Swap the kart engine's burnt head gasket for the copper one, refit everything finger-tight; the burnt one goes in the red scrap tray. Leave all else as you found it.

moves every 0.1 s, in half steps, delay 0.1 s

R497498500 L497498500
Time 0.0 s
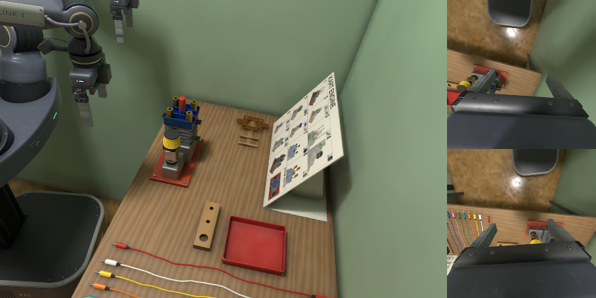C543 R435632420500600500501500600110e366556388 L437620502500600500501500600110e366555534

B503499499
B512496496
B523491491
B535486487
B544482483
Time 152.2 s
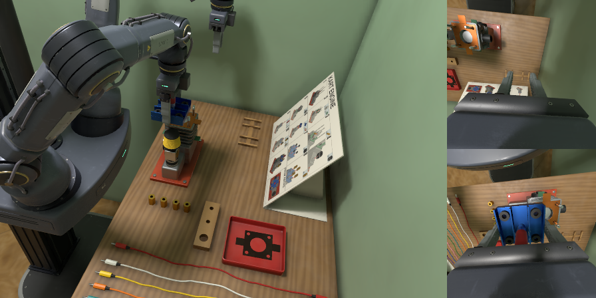C543 R480644442500600499519501598088e453569368 L509626506500600499519501598036e431555506

R522500573
R516506556 L497498497
R511518535
R505530518
R502526504
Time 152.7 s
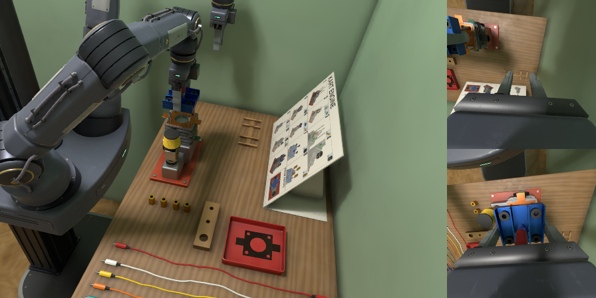C543 R485648458500600500519500598088e460574384 L509626507500600500519500598036e431555506

R497512500
hold
hold
R497496497
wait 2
R498496496 L497498497
hold
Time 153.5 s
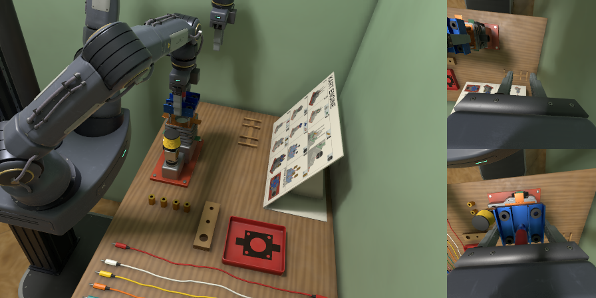C543 R485651458500600500519500598088e461575385 L509626507500600500519500598036e431555506

hold
R497496497 L497498497
hold
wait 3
R497504500
R497510500
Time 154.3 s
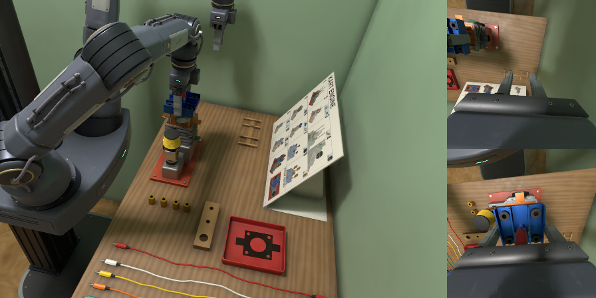C543 R485651458500600500519500598088e461575385 L509626507500600500519500598036e431555506

R497514497e510512498
R497512497e510510498
hold
R497500500
hold
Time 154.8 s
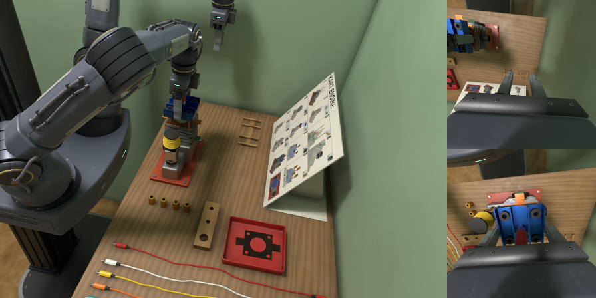C543 R485654458500600500519500598088e463577385 L509626507500600500519500598036e431555506

hold
R497510497
R497526497
R497536497
R499530499
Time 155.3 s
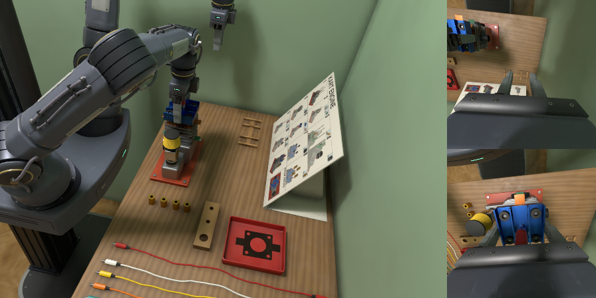C543 R485659458500600500519500598088e464578385 L509626507500600500519500598036e431555506

R499516499
hold
hold
R497502497500500500514
R497502497500500500513
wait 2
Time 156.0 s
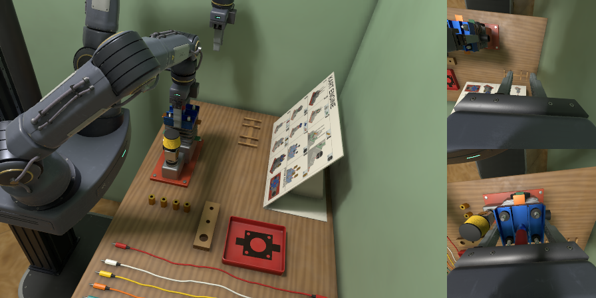C543 R485662458500600500519500598089e465579386 L509626507500600500519500598036e431555506

hold
hold
R497482500
R497452500
R497420500
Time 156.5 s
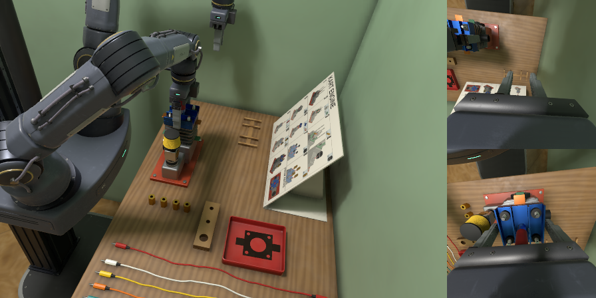C543 R485660458500600500519500598101e464579386 L509626507500600500519500598036e431555506

R497402497e478476488
R494406489
R492428476
R487456452
R479478426
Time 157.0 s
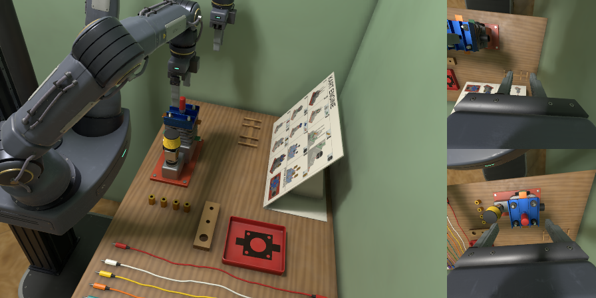C543 R484640455500600500519500598101e459572382 L509626507500600500519500598036e431555506

R472492405
R467498389e446474405
R465508385e439480404
R464524386e432482414
R463540391500498500500e431484427
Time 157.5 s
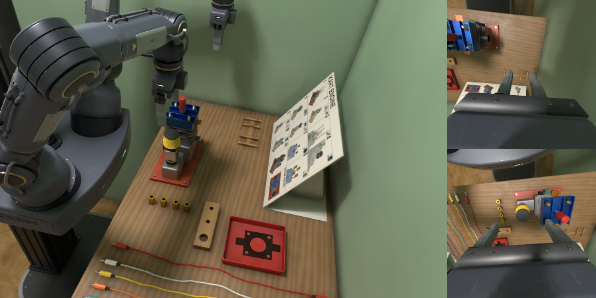C543 R477639429500600500519500598101e446565361 L509626507500600500519500598036e431555506

R463556399
R466570410
R473580433
R482592455499498501500
R489608476
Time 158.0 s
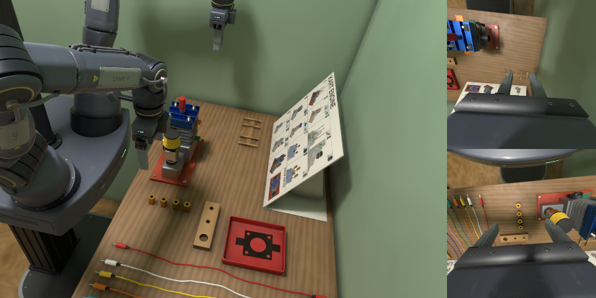C543 R469657407500600500518500598101e432563347 L509626507500600500519500598036e431555506

R494616492500500500500e577538506
R496618499e585546514
R496604502e578544522
R497576500e559534522
R497548500e537524516
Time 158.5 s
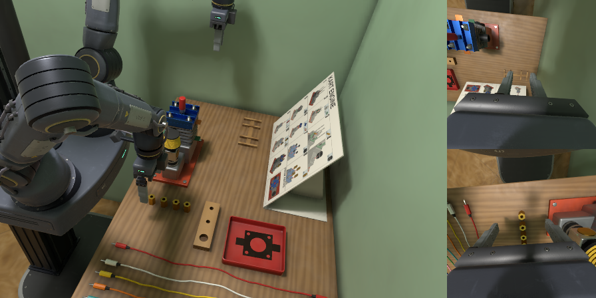C543 R469685405500600500518500598101e450572350 L509626507500600500519500598036e431555506

R497520500
R497504500
R499498499
hold
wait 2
R500498500
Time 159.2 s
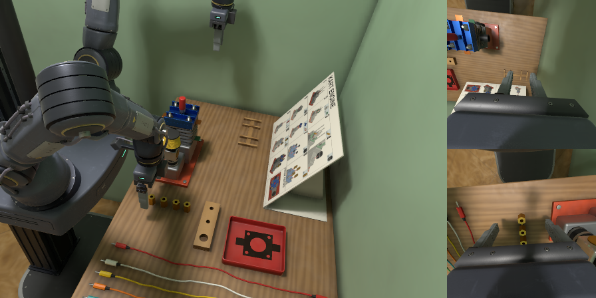C543 R469689405500600500518500598101e454575352 L509626507500600500519500598036e431555506

hold
hold
R499500501
hold
R499502499500500500460
R499520499500500500460
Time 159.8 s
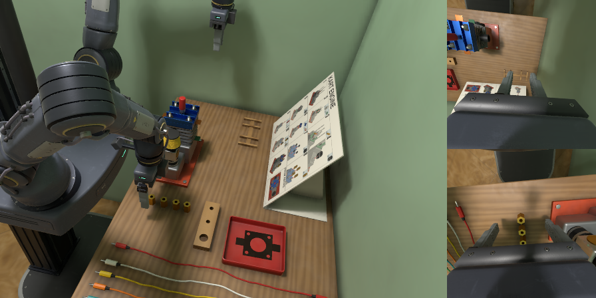C543 R469689405500600500518500598101e455575352 L509626507500600500519500598036e431555506

R497540500500502500460
R499548501500502500460
R497540500500500500460
R497524500500500500461
hold
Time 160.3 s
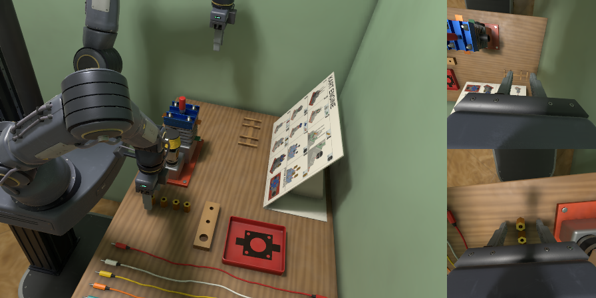C543 R469698405500600500519500598061e461580355 L509626507500600500519500598036e431555506

hold
hold
hold
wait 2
R499500499501500499470
hold
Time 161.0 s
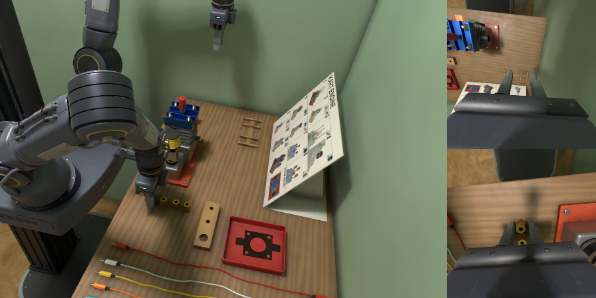C543 R469699405500600500519500598031e462580356 L509626507500600500519500598036e431555506

hold
hold
hold
hold
R499482499
R499452499
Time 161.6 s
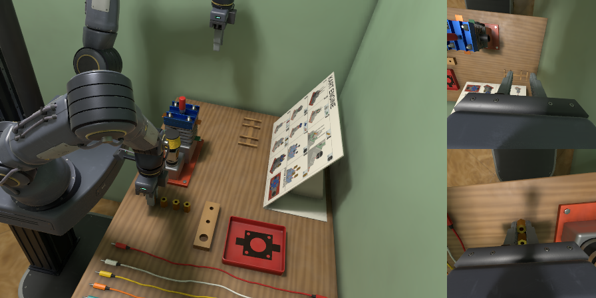C543 R469699405500600500519500598018e462580356 L509626507500600500519500598036e431555506

R499418499500498500500e445460470
R499392501500492500500e427454464
R500380508500472500500e425458465
R502378518499442501500e437470474
R504382528499414501500e458484480
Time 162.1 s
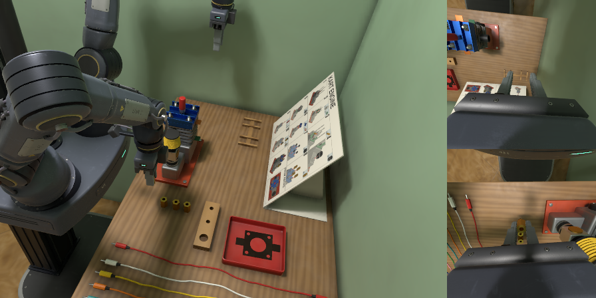C543 R469675406501600500505500600018e447571349 L509626507500600500519500598036e431555506

R504398534500396500500e484498485
R505408538500386500500e505508489
R505418538500382500500e522516494
R507426539500380500500e535522500
R508434541500382500500e545526507
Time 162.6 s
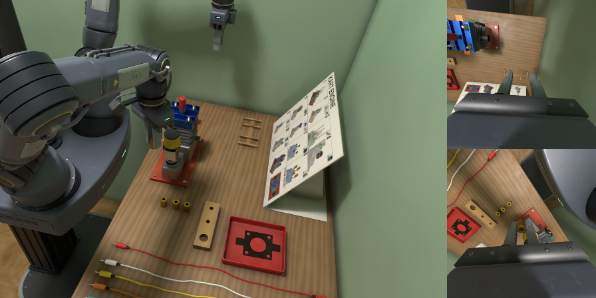C543 R470650415500600500422500562018e443570345 L509626507500600500519500598036e431555506

R507444545500384500500e554532518
R507454554500382500500e563538529
R509468561499382499500e571542542
R509480563499384499500e571544553
R509488569500382500500e568546562
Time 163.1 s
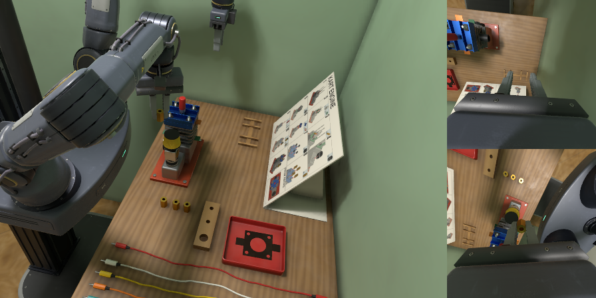C543 R473638429500600500407500463018e457578350 L509626507500600500519500598036e431555506

R509496572500384500500e563548567
R511498573501382499500e556548572
R512500575501382499500e548546575
R512500575501382499500e528526576
R509500575500382500500e515514577
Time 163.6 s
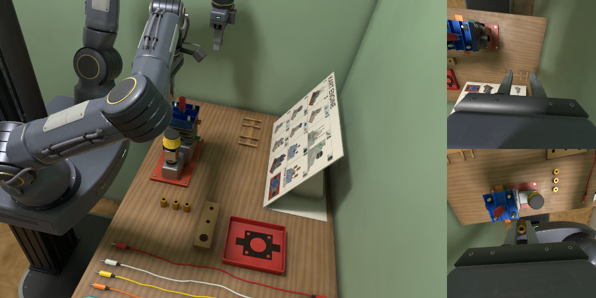C543 R476638448500600500485500401018e472590368 L509626507500600500519500598036e431555506

R509500572501384499500e504502572
R509502569503388500500e506510569
R509514555501404499500e510524556
R505534538500426500500
R503548520501452499500
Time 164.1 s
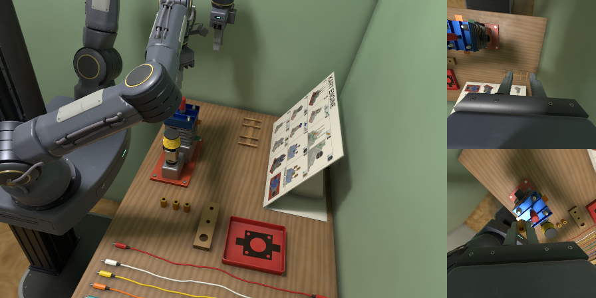C543 R479640465500600499571500430018e475594387 L509626507500600500519500598036e431555506

R499556507501470499500
R497546500500484500500
R497524497500494500500
hold
hold
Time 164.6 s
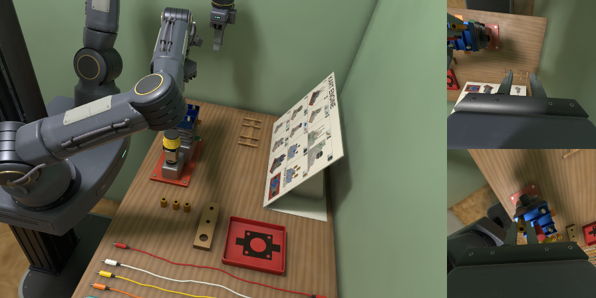C543 R480651466500600500584500446018e478600389 L509626507500600500519500598036e431556506

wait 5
R494498497
R496500496
R496506496
R497516497
R496522499
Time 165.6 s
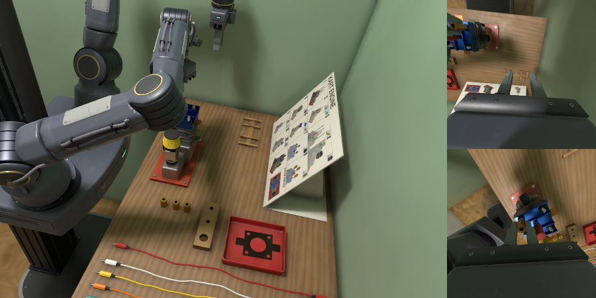C543 R479651466500600500584500445018e478600388 L509626507500600500519500598036e431556506

R497520497
R499512499
hold
hold
hold
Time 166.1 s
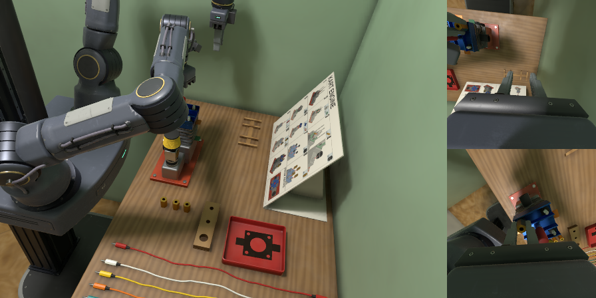C543 R479655466500600500584499445018e479602388 L509626507500600500519500598036e431556506

R497502500501544501500e501500499
R497502500500590500500
R497502500500610500500e492482500
R497502500500612500500
R497502500500614500500
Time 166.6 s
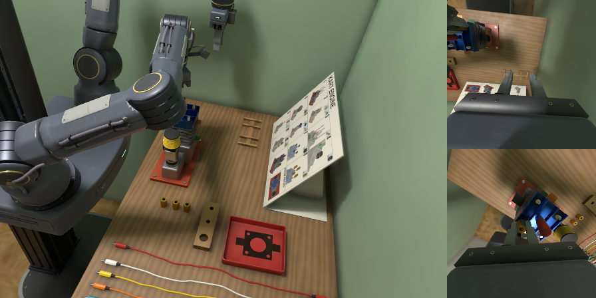C543 R479655466500600500540500408018e478599388 L509626507500600500519500598036e431555506

R499502501501616499500e487476502
R499502501500614500500
R499502501500614500500
R499502501501612499500e486474503
R499502501500614500500
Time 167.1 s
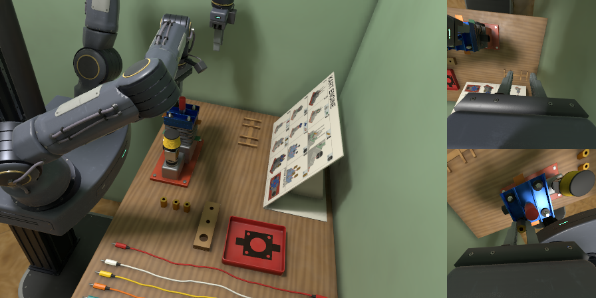C543 R479655466500600500443500418018e474592389 L509626507500600500519500598036e431556506

R500502500500614500500
R500502500501614499500e483476506
R500502500500612500500
R500502500500614500500
R500502500499614499500
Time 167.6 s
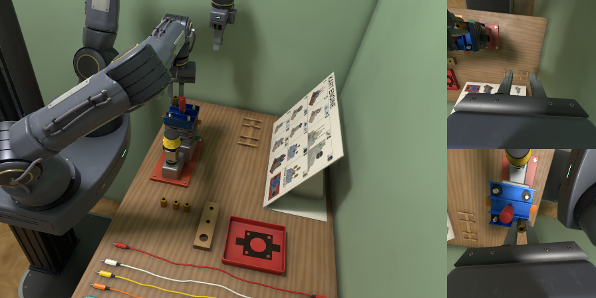C543 R479655467500600500400500503018e470586390 L509626507500600500519500598036e431555506

R501502499500614500500e480476509
R501502499500612500500
R501502499500612500500
R501502499500612500500e478480512
R500502497500614500500
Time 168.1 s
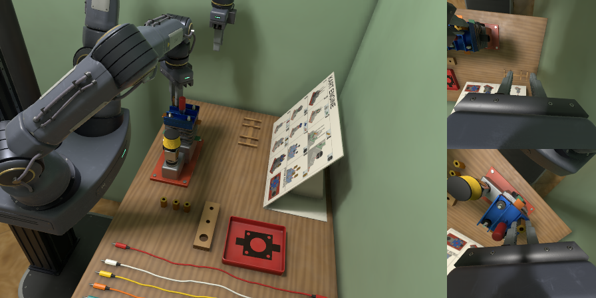C543 R479655466500600500449500586018e463578392 L509626507500600500519500598036e431555506

R500502497500612500500
R500502497500612500500e476480513
R500502497500614500500
R500502497500614500500
R498502496500614500500
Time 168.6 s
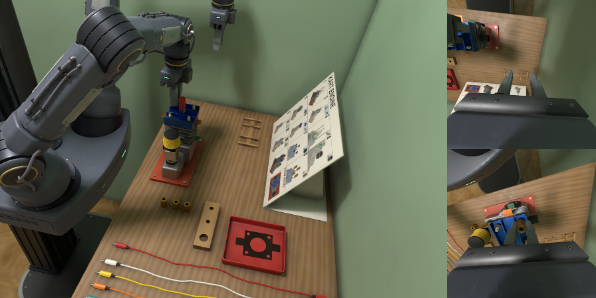C543 R479655466500600500544500590018e457573395 L509626507500600500519500598036e431556506

R497502497499614499500e475482518
R497502497500612500500
R497502497500608500500
R497502497500570500500
R499502499500528500500
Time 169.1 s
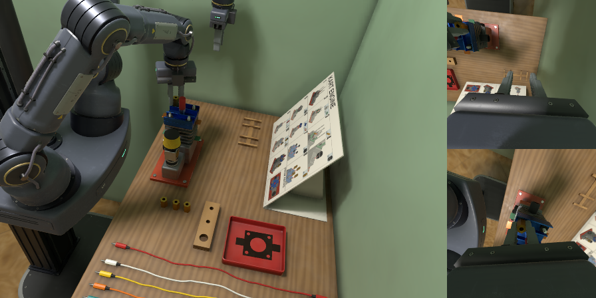C543 R479655466500600500599500516018e450568399 L509626507500600500519500598036e431555506

R499502499500506500500
hold
hold
R499502499500500500514
R499502499500500500509
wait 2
